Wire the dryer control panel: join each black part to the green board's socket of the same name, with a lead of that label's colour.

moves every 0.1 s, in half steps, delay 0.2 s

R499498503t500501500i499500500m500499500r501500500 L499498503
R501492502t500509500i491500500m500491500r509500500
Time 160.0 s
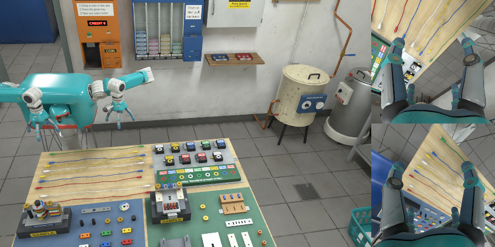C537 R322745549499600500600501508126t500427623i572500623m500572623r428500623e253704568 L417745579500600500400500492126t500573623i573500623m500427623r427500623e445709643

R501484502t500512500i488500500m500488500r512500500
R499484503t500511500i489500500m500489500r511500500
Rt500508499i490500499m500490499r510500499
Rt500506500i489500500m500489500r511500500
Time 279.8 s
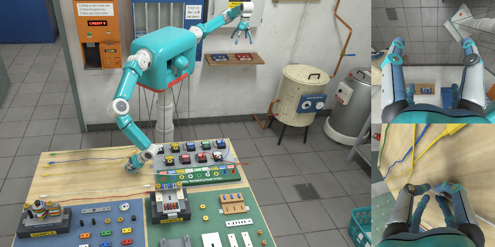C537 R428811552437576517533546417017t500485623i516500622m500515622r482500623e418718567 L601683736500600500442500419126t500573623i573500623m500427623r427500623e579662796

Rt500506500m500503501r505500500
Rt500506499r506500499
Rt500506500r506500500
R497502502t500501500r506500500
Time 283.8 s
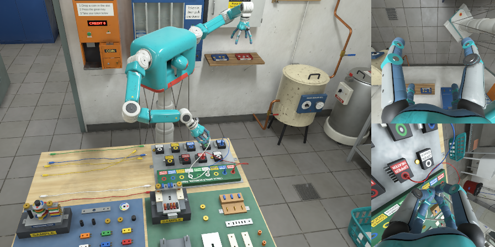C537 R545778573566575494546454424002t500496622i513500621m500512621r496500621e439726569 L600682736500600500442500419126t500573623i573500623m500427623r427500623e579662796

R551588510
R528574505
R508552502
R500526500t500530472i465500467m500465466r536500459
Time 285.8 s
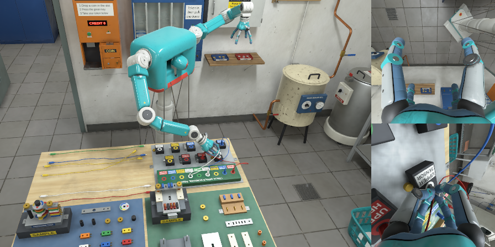C537 R558803577571570492543448426003t500496622i513500621m500512621r495500621e452739582 L600682736500600500442500419126t500573623i573500623m500427623r427500623e579662796

hold
R498512501
R498518501
R498522501
R498528501
R498524501
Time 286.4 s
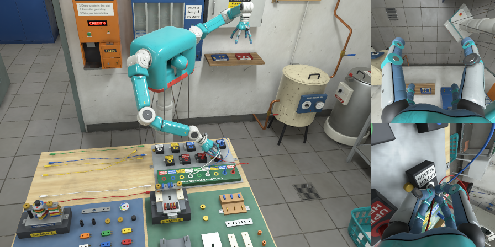C537 R558804577571570492543448426002t500496622i513500621m500512621r495500621e453740582 L600682736500600500442500419126t500573623i573500623m500427623r427500623e579662796

hold
hold
R497510499
R497504499
R497498499
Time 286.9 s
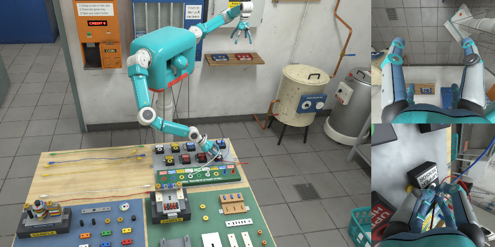C537 R558805577571570492543448426002t500497622i513500621m500512621r495500621e453740583 L600682736500600500442500419126t500573623i573500623m500427623r427500623e579662796

R498494501
hold
R498494501t500527477i467500472m500467471r535500465
Rt500523482i472500478m500472478r531500472
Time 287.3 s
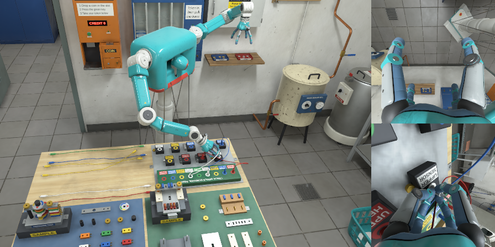C537 R558805577570571492543449426002t500496622i513500621m500512621r495500622e453740582 L601682736500600500442500419126t500573623i573500623m500427623r427500623e579662796

Rt500526478i468500474m500468473r534500467
Rt500527477i467500472m500467471r535500464
R498496501t500518485i474500481m500474481r526500477
R498498501t500498496i492500495m500493495r504500494
Rt500484501i506500502m500507502r486500501
R498496501t500483502i509500503m500510503r484500502
R498494501i509500503m500510503
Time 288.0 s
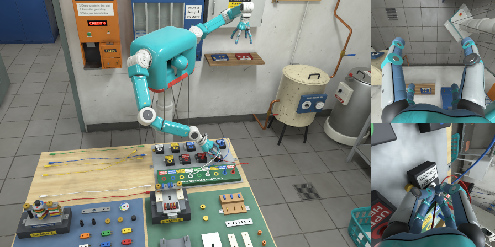C537 R557805577571570492543449426009t500492621i515500621m500514621r493500620e453740582 L600682736500600500442500419126t500573623i573500623m500427623r427500623e579662796

R496490500t500491502i508500502r491500502
R483474503t500493502i502500500m500502500r494500501
R471452502t500494501r495500500
R463420503t500499500i498500499m500499499r498500500
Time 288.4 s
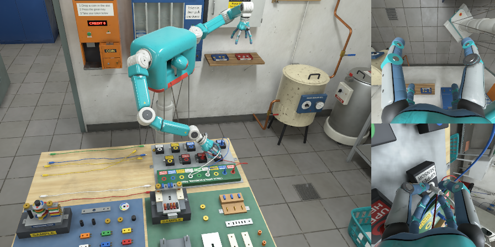C537 R556802577570571492543449426031t500478623i524500624m500523624r479500623e450739581 L601683736500600500442500419126t500573623i573500623m500427623r427500623e579662796

R455398505502502499500t500501500
R447396507514514501500t500502500i499500500e440468467
R438410507527526503500r501500500e440474479
R431432508535536501500e436486492
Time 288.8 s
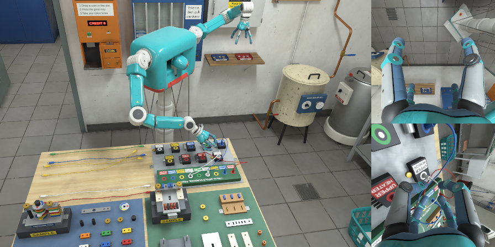C537 R546782578570571492539452422031t500477623i522500623m500522623r477500623e438734574 L600682736500600500442500419126t500573623i573500623m500427623r427500623e579662796

R424452508538540502500e433496503
R422468507540540503500r501500500e431500511
R424478508540542503500e433500515
R426484507540542503500
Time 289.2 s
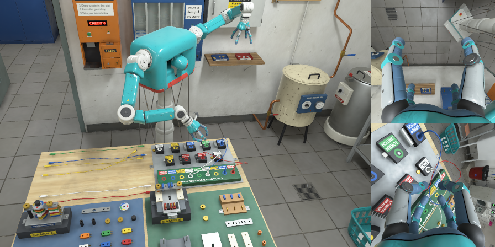C537 R530771580566575493514478404030t500478623i522500623m500522623r478500623e423732574 L600682736500600500442500419126t500573623i573500623m500427623r427500623e579662796

R429488508540542503500
R430490507540542503500
R431492504539540504500
R433492503538540502500
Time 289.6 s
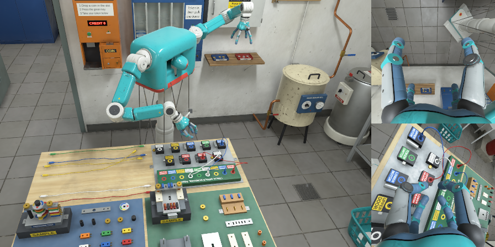C537 R514769581562578495482508402030t500478623i522500623m500522623r478500623e409732579 L600682736500600500442500419126t500573623i573500623m500427623r427500623e579662796

R434494505540542503500
R436496504540542503500
R435496502539542504500
R435496502539540504500
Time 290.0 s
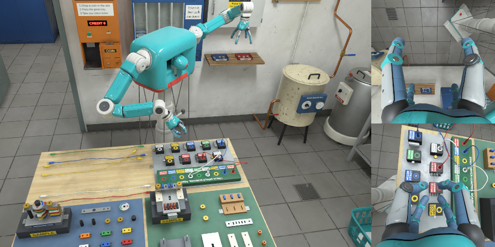C537 R499768582560580500452535420030t500478623i522500623m500522623r478500623e395730586 L600682736500600500442500419126t500573623i573500623m500427623r427500623e579662796

R436496501539540501500
R436498499539542501500
R434500500539542504500
R432500501539540504500
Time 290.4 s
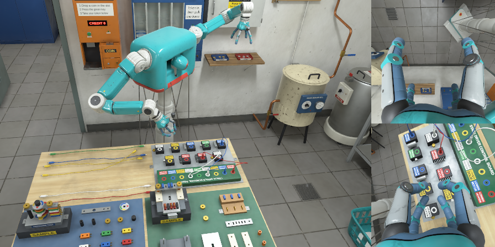C537 R485767582559580505430554453030t500478623i522500623m500522623r478500623e383727595 L600682736500600500442500419126t500573623i573500623m500427623r427500623e579662796

R431502500540540503500
R430506498540542503500e454478553
R427512497539542504500
R424518499538540502500
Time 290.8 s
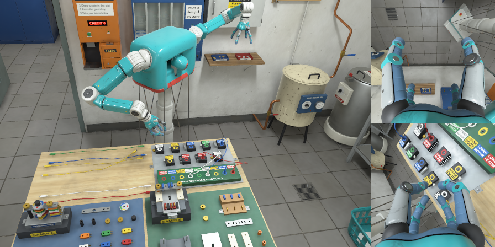C537 R470768582560579511421560495030t500478623i522500623m500522623r478500623e372723607 L600682736500600500442500419126t500573623i573500623m500427623r427500623e579662796

R422524500539540501500
R423536497540542503500
R425552496537540505500
R435572498527528503500
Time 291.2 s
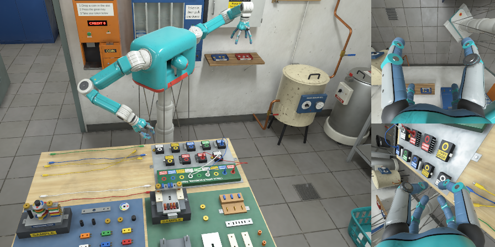C537 R453774582563577515425554538030t500478623i522500623m500522623r478500623e365720620 L600682736500600500442500419126t500573623i573500623m500427623r427500623e579662796

R450586500514514501500
R470576500
R489556501
R498528501
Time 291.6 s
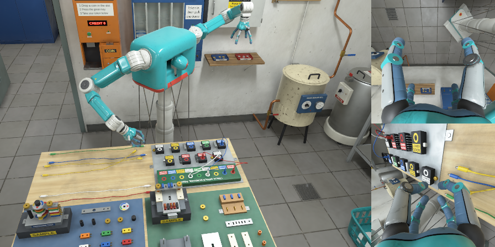C537 R441791582564575516431547555030t500478623i522500623m500522623r478500623e366725627 L600682736500600500442500419126t500573623i573500623m500427623r427500623e579662796

R500508500
hold
hold
R499514487500502500500
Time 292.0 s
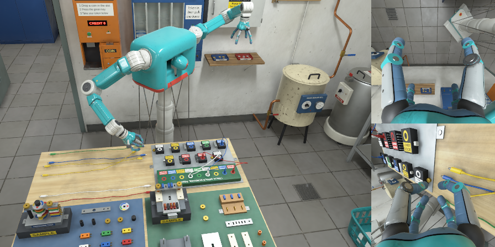C537 R441795582564575516431547555030t500478623i522500623m500522623r478500623e367727627 L600682736500600500442500419126t500573623i573500623m500427623r427500623e579662796

R501534472
R499552466500502500500
R499564469500502500500
R498556480
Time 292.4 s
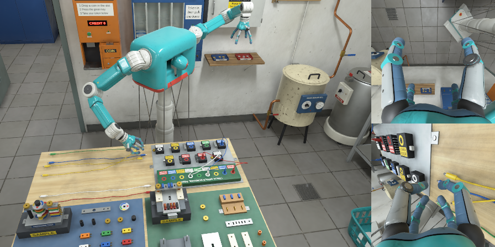C537 R441802577564575515431547556030t500478623i522500623m500522623r478500623e371731624 L600682736500600500442500419126t500573623i573500623m500427623r427500623e579662796

R500540491
R499520498
R498506501
Rm500502502
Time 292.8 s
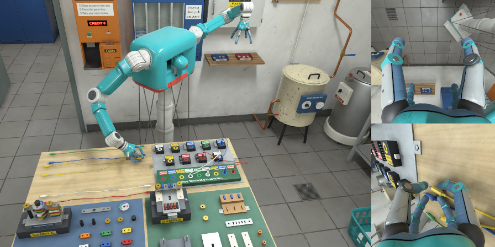C537 R441811574564575515432547556028t500478623i520500622m500520622r478500623e376736622 L600682736500600500442500419126t500573623i573500623m500427623r427500623e579662796

Ri503500501m500503502
Rt500505500i499500501m500500502r504500500
Rt500506500i497500501m500498501r505500500
Rt500506500m500497501r505500500
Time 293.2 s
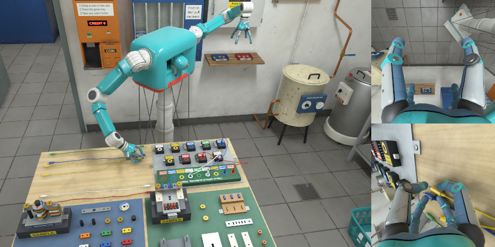C537 R441811574564575515432547556026t500479623i519500622m500519622r479500623e376736622 L600683736500600500442500419126t500573623i573500623m500427623r427500623e579662796

Rt500506500i497500501m500497501r505500500
Rt500506500i502500501m500502501r505500500
Rt500506500r505500500
Rt500506500r505500500
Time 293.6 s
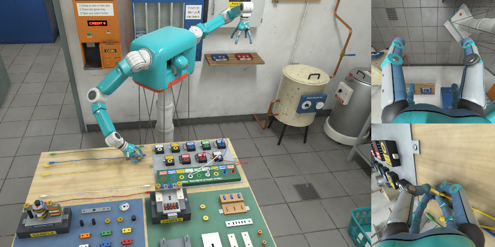C537 R441811574564575515432547556015t500487624i516500623m500516623r485500623e376736622 L600682736500600500442500419126t500573623i573500623m500427623r427500623e579662796

Rt500506500r505500500
Rt500506500r506500500
Rt500506500r506500500
Rt500501500r506500500
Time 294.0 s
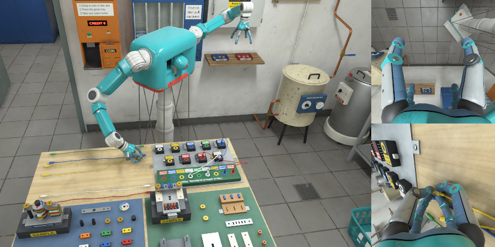C537 R441811574564575515432547556009t500493624i516500623m500516622r490500624e376736622 L600682736500600500442500419126t500573623i573500623m500427623r427500623e579662796

Rt500500499r508500501
Rr509500500
Rt500504498i500500501m500501500r510500498
Rt500510495i492500496m500493497r513500490
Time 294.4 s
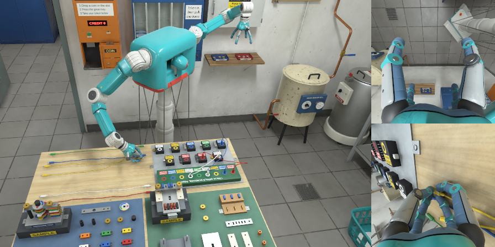C537 R441811574564575515432547556010t500493624i516500623m500516622r493500627e376736622 L600682736500600500442500419126t500573623i573500623m500427623r427500623e579662796

Rr513500490
hold
Ri494500497
hold
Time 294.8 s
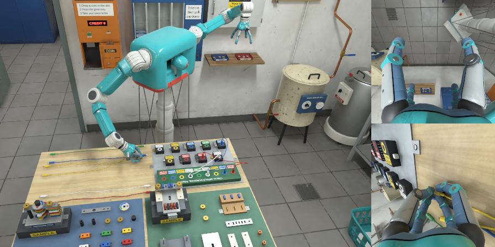C537 R441811574564575515432547556006t500495624i515500622m500515622r493500625e376736622 L600682736500600500442500419126t500573623i573500623m500427623r427500623e579662796

hold
R500498500
R500494500
R500490500t500508496i493500497m500493497r514500492
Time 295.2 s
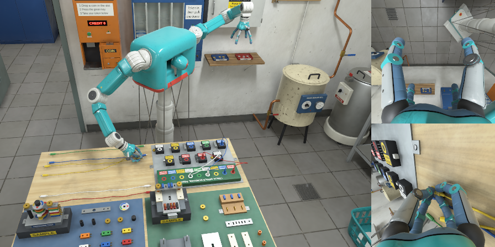C537 R441811574564575515432547556006t500495624i515500622m500515622r493500625e376736622 L600682736500600500442500419126t500573623i573500623m500427623r427500623e579662796

R500490500t500509495i491500496m500492496r515500491
R498492501t500510494i490500495m500490495r516500490
R498494501i489500495m500489495r518500489
Rt500511493i488500494m500488494r519500488
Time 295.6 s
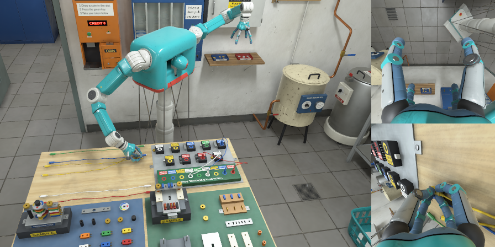C537 R441810574564575515432547556005t500496623i514500622m500515622r493500625e375736622 L600682736500600500442500419126t500573623i573500623m500427623r427500623e579662796

Rt500512493i487500493m500487493r520500487
Rt500512493i486500493m500486493r521500486
Rt500513492i485500492m500485492r522500485
Rt500513492i484500491m500484491r524500484
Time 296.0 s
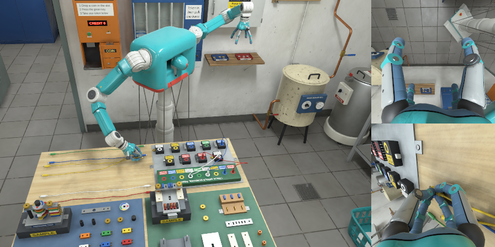C537 R441810574564575515432547556004t500497623i513500622m500514621r493500625e375735622 L600682736500600500442500419126t500573623i573500623m500427623r427500623e579662796

Rt500514491i483500490m500483490r525500482
Rt500515490i482500489m500482489r526500481
Ri481500488m500481489r527500480
Rt500516489i480500487m500480488r528500479
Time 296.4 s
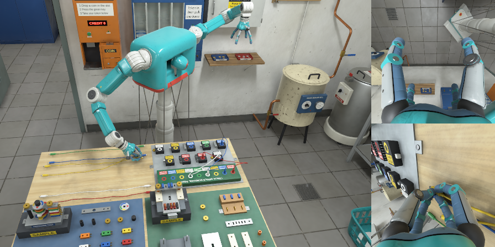C537 R441810575564575515432547556002t500498622i513500621m500514621r493500625e375735622 L600682736500600500442500419126t500573623i573500623m500427623r427500623e579662796

Ri479500487m500479487r529500478
Rt500517488i478500485m500478486r530500476
Rt500517487i477500484m500477485r531500475
Rt500518487i476500484m500476484r532500474
Rt500519486i475500483m500475483r533500473
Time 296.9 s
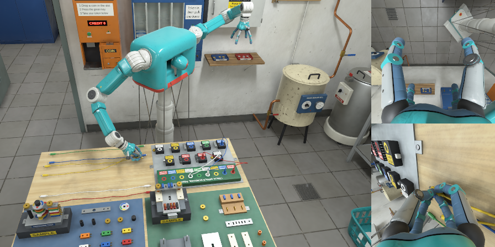C537 R441810575564575515432547556001t500499622i513500621m500514621r494500625e375735622 L600682736500600500442500419126t500573623i573500623m500427623r427500623e579662796

Rt500519485i474500481m500474482r534500471
Rt500520485m500473481r534500470
Rt500520484i473500480m500472480r535500469
Rt500521483i472500478m500471478r536500467
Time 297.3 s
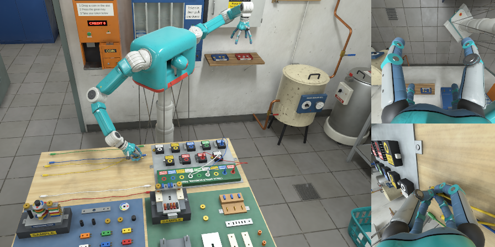C537 R441810575564575515432547556001t500499621i513500621m500514621r494500625e375735622 L600682736500600500442500419126t500573623i573500623m500427623r427500623e579662796

Ri471500477m500470477r537500465
Rt500522482i470500476
hold
hold
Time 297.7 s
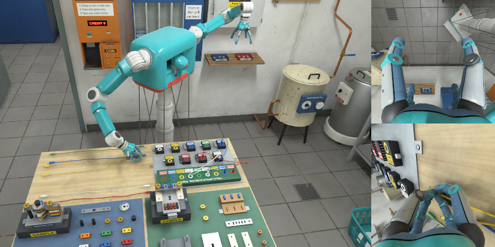C537 R441810575564575515432547556001t500499621i512500621m500514621r494500625e375735622 L600682736500600500442500419126t500573623i573500623m500427623r427500623e579662796

R502470499
R507440496
R524416489493494504500
R545400482486486508500
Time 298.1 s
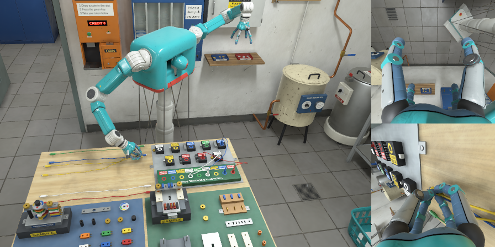C537 R442804574564575515432547556001t500499621i512500621m500514621r494500625e373732621 L600682736500600500442500419126t500573623i573500623m500427623r427500623e579662796

R570406474475476512500
R588424469464468518500
R594444468461464520500
R594460468460462518500
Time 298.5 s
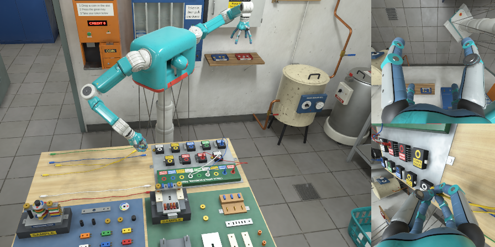C537 R456785568554584510419548534001t500500621i512500621m500514621r494500625e372725608 L600682736500600500442500419126t500573623i573500623m500427623r427500623e579662796

R593472469460462518500
R589480471459464521500
R587486472459464521500
R588490474460464518500
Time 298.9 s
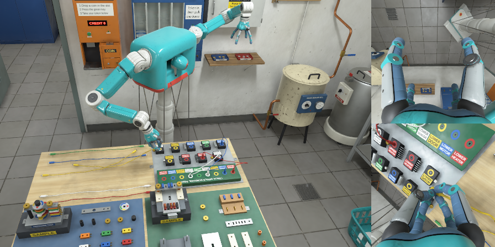C537 R476779561539592496408539495001t500500621i512500621m500514621r494500625e387725588 L600682736500600500442500419126t500573623i573500623m500427623r427500623e579662796

R589494475460462518500
R588496476459462521500
R587498479458464519500
R588500481458464519500
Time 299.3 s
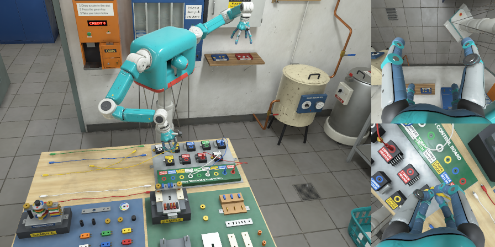C537 R495778555529593477410518459001t500500621i512500621m500514621r494500625e408728577 L600682736500600500442500419126t500573623i573500623m500427623r427500623e579662796

R590502480459464521500
R592502481461464520500
R595506481460462518500t500523481i469500474m500467474r539500462
R599512481458462519500t500521483i471500477m500469477r537500465e598500498
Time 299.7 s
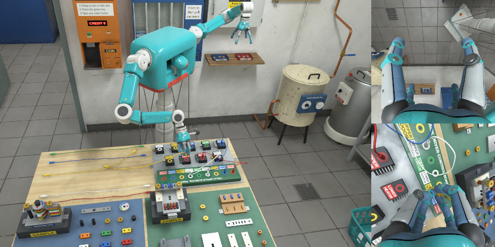C537 R515779549525586456425488435001t500500621i512500621m500514621r494500625e430731573 L600682736500600500442500419126t500573623i573500623m500427623r427500623e579662796

R605522483460464518500t500522481i469500474m500467474r539500462e604500506
R608532483461466517500t500525477i466500469m500464469r541500456e607504520
R601550487473474513500t500527474i463500464m500462464r543500450e602510535
R584564490483484507500t500528472i462500461m500461461r544500446e594512546
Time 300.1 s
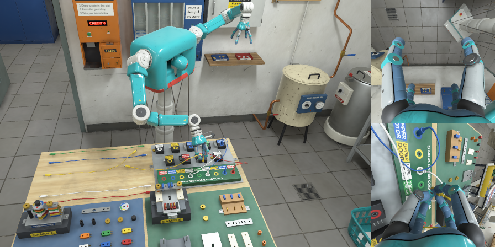C537 R539784544528573438449456426001t500500621i512500621m500514621r494500624e453731575 L600682736500600500442500419126t500573623i573500623m500427623r427500623e579662796

R550564495e565514542
R519552501
R501532502502500499500
Rt500524478i467500469m500464469r541500456
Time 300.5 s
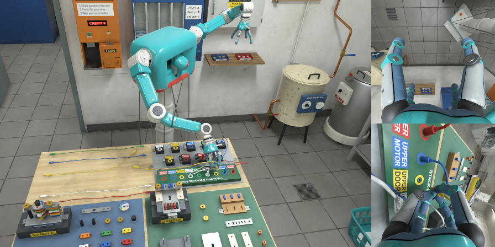C537 R552797543530569434457449426000t500500621i511500621m500514622r494500624e468734583 L601683736500600500442500419126t500573623i573500623m500427623r427500623e579662796

R498500501t500520483i471500476m500469476r537500465
hold
hold
Rt500520484i472500478m500470478r536500467
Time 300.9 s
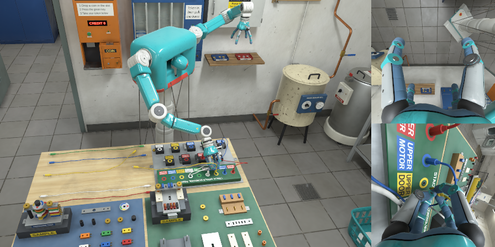C537 R552799543530570435457449426001t500500621i512500621m500514622r494500625e468735584 L601682736500600500442500419126t500573623i573500623m500427623r427500623e579662796

Rt500518486i474500480m500472480r535500470
Rt500517487i475500482m500473482r533500472
Ri476500483m500474483r532500473
Rt500516488i477500483m500475483r532500474
Ri478500484m500476484r531500475
Rt500515489
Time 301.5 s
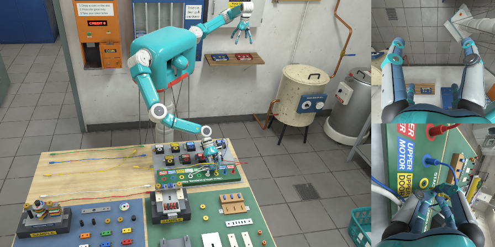C537 R552798543530570435457449426001t500500621i512500621m500514622r493500625e468735584 L601682736500600500442500419126t500573623i573500623m500427623r427500623e579662796

R498496501m500476485r531500476
Ri479500485m500477485
Rr530500476
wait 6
R502498503505500497500
R506500506510500494500
R506504506512500493500
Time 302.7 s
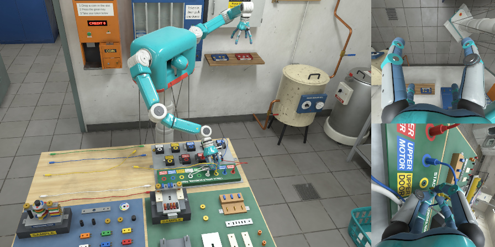C537 R552798543531570436456451425001t500500621i512500622m500514622r493500625e468735584 L601682736500600500442500419126t500573623i573500623m500427623r427500623e579662796

R504508507510500494500
R503508505
R501508502502500499500
R500508500
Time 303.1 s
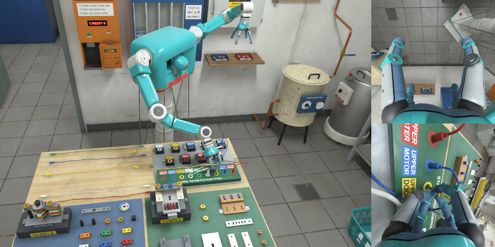C537 R553801544533574441454458422001t500500621i512500622m500514622r493500625e468735584 L600682736500600500442500419126t500573623i573500623m500427623r427500623e579662796

R498508501
R498506501
R498508501i477500484m500475484r532500475
R498508501t500518486i475500481m500472481r534500471
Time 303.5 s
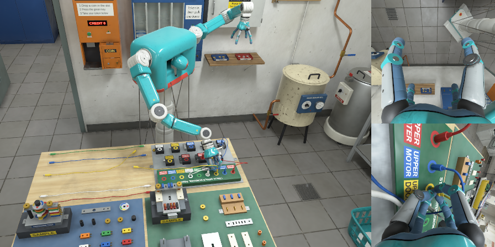C537 R553802544534573441454458422001t500500621i512500621m500514622r493500625e469735585 L600682736500600500442500419126t500573623i573500623m500427623r427500623e579662796

Rt500520484i472500478m500470478r537500467
Rt500521483i471500476m500468476r538500464
hold
hold
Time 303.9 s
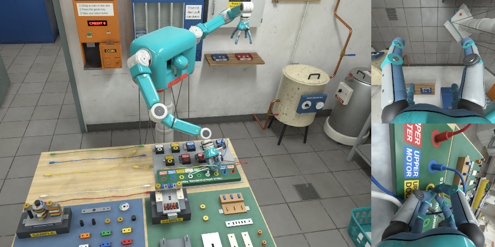C537 R553803544534573441454458422000t500501621i511500621m500515622r493500625e469736585 L600682736500600500442500419126t500573623i573500623m500427623r427500623e579662796

R498512501
R498516501
R498522501m500468475
R497526499
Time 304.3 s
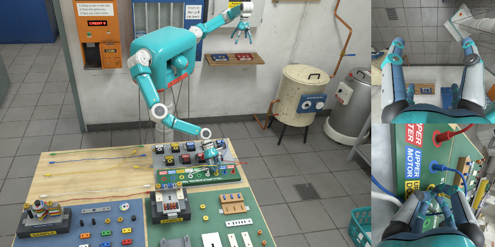C537 R553803545534573441454458422000t500501621i511500621m500515622r493500625e470736586 L600682736500600500442500419126t500573623i573500623m500427623r427500623e579662796

R497524499
hold
hold
R498510501
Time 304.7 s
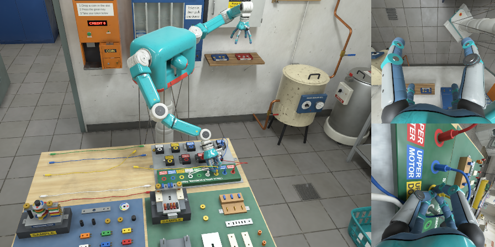C537 R553805544534573440454458422000t500501620i511500621m500515622r493500625e470736587 L600682736500600500442500419126t500573623i573500623m500427623r427500623e579662796

R498504501
R498498501
R498494501
hold
R498494501t500515488i477500484m500474483r533500474
